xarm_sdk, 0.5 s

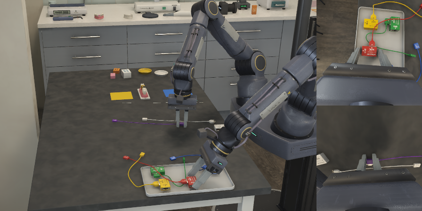R 463 -29 833, 0 -1 -100, 91 -42 0, 18. L 583 364 842, 57 -11 -81, -19 -98 0, 55. Camera 1091 1427 1616, -31 -86 -41, -94 34 1
right.set_servo_cartesian([462.8, -29.1, 832.5, -180.0, 0.4, 65.0])
right.set_gripper_position(139)
left.set_servo_cartesian([582.7, 364.4, 841.6, 179.9, -35.6, -10.9])
left.set_gripper_position(428)

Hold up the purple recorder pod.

right.set_servo_cartesian([462.7, -28.8, 832.8, -179.9, 0.5, 65.0])
right.set_gripper_position(0)
left.set_servo_cartesian([581.3, 363.0, 866.7, 180.4, -34.9, -11.7])
left.set_gripper_position(451)
